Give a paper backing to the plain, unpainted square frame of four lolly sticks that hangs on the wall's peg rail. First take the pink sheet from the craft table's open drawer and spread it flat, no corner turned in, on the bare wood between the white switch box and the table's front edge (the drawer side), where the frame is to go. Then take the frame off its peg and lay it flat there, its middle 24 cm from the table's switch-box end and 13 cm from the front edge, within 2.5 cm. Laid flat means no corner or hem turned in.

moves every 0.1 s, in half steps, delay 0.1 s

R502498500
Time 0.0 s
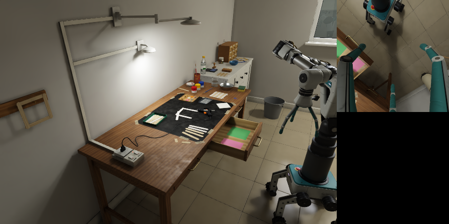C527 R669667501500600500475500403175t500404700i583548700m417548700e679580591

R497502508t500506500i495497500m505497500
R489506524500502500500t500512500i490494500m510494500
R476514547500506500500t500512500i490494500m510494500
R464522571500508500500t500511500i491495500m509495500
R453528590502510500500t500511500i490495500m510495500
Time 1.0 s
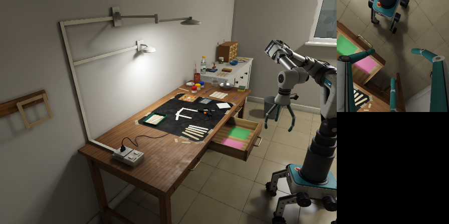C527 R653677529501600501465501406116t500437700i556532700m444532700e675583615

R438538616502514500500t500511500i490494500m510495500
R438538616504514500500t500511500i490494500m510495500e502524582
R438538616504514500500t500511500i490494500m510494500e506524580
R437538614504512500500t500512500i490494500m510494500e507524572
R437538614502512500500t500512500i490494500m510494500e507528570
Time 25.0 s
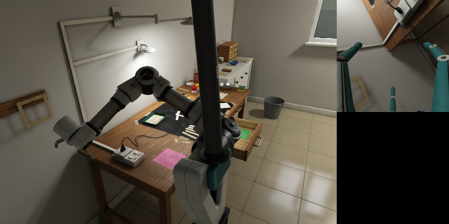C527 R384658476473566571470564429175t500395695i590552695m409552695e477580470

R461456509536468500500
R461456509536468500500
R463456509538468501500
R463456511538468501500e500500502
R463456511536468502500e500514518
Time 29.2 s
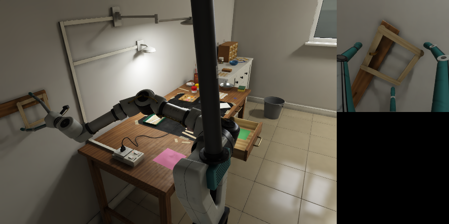C527 R326629503418499557500600501175t500395695i590552695m409552695e473611482

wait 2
R502496498t500506503i496498503m505497503
Rt500511505i491495505m510494505
Rt500512504i490494504m510494504
Rt500509502i490494502m508495502
Rt500510501i491495501m508495501
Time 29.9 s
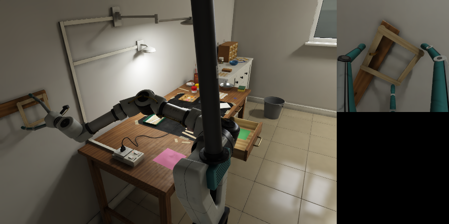C527 R326628503417499556500600501174t500407699i581547699m419547699e473611482

Rt500512500i490494500m511494500
Rt500511499i499500500m501500500
Rt500499500i495498501m504499501
Rt500502502i488494504m510495504
Rt500503502i486492504m514492504
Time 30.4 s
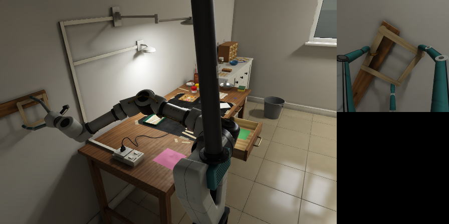C527 R326628503417499556500600501163t500415699i577544699m422544699e473611482

Rt500506501i488494503m512495503
Rt500504501m512497503
hold
hold
hold
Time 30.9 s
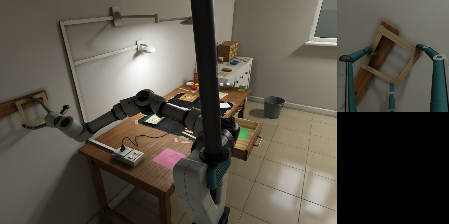C527 R326628503417499556500600501155t500422701i576540700m423541700e473611482

hold
R501478496
R505460495
R520442483
R541440469
R570454449
R595474436e547452541
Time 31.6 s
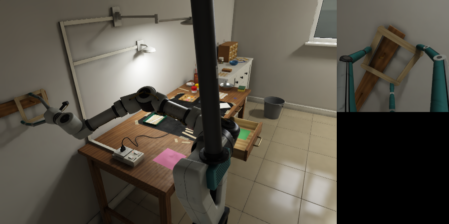C527 R330620500417499556500600501155t500422701i576540700m423541700e477604486

R613494434495500495500e558452547
R622506443490502487500e562452547
R610512462488502483500e558462543
R572508479
R533504492
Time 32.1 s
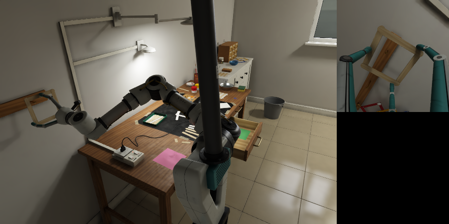C527 R352620490418507556506600497155t500422701i576540700m423541700e489595495

hold
hold
hold
hold
hold
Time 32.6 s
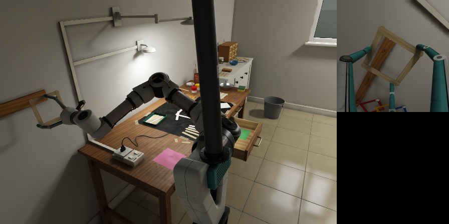C527 R354621489418509557508600495155t500422701i576540700m423541700e489595495

hold
hold
hold
hold
hold
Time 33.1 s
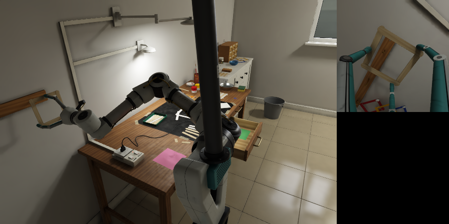C527 R354621489418509557508600495155t500422701i576540700m423541700e489595495

hold
hold
hold
hold
hold
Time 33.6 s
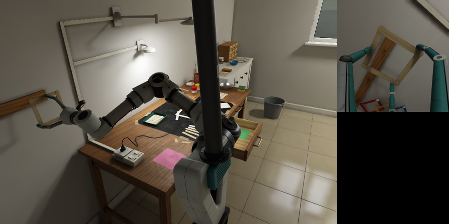C527 R354621489418509557508600495155t500422701i576540700m423541700e489595495

hold
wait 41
R518502500
R537508504500500498500
R565514508495500493500
R586518512488500485500
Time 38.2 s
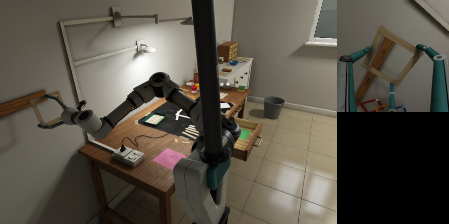C527 R357622490418509557508600495155t500422701i576540700m423541700e493594498

R607522515483502478500
R619524518478502472500e593472549
R625530519478502468500e601472548
R627528519476502469500e606470543
R627530519476502469500
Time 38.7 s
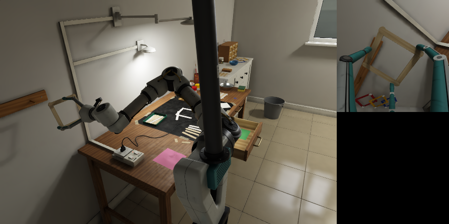C527 R380629494422530555524595483155t500422701i576540700m423541700e511589508

R627530519476502469500
R627530519478502466500
R627530519478502466500
R625530521478502466500
R625530521476502467500
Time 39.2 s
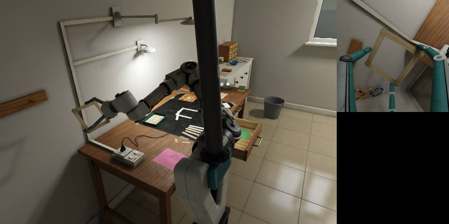C527 R407637498432555548544584468155t500422701i576540700m423541700e534587514

R625530521476502467500e613504516
R625530521476502469500e610508511
R625530521476502469500
R623532521476502469500
R623532521478502466500
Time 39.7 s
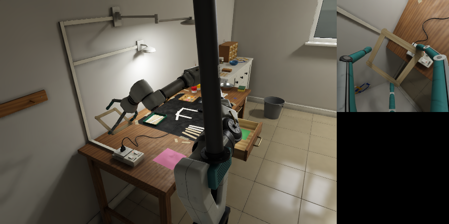C527 R434645503446575538560566454155t500422701i576540700m423541700e556589517

R623532521478502466500
R623532521478502466500
R623532521476502467500
R624534523476502467500
R624534523476502467500
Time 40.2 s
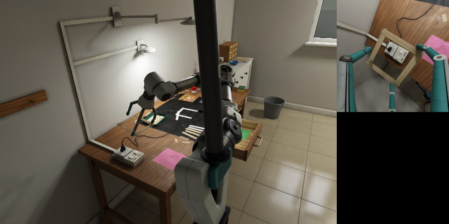C527 R460654507466591525572542445155t500422701i576540700m423541700e574597517

R622538523478502466500e567546492
R620542522478502468500e563550490
R611556521478502468500e555552491
R603568520478502468500e545550492
R583580516480502472500e532544494
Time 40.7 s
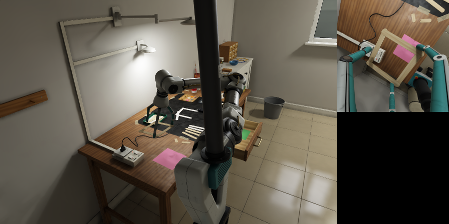C527 R486664511487599509578516439155t500422701i576540700m423541700e586607515

R562584513485502476500e522542499
R541582505490502485500e516534496
R524572501e514530498
R512548499
R506524497
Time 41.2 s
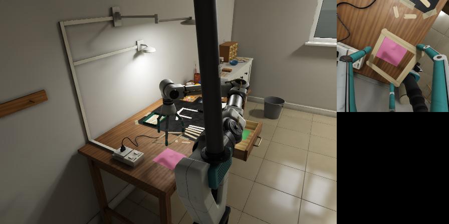C527 R498681513500600500578500437155t500422701i576540700m423541700e590614515

hold
hold
hold
hold
hold
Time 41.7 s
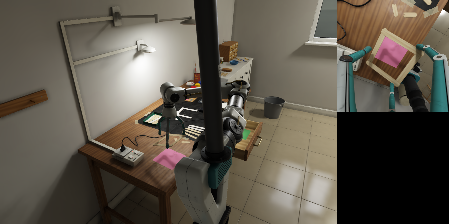C527 R498683513500600500578500437155t500422701i576540700m423541700e590614515

R500496498
hold
hold
hold
R500498498
